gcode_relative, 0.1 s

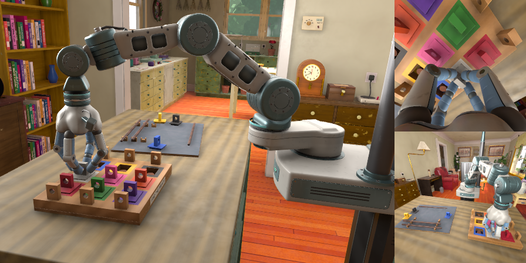R 661 282 59, 0 0 -100, 100 3 0, 27, tips 0 -23 156, 16 0 157, 0 23 156, -19 0 157. Base. Camera 230 978 396, 19 -94 -29, -98 -21 4

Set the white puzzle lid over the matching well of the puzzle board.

G91 G1 X0.0 Y0.1 Z6.0 A0.0 B0.0 C0.0 S29.0
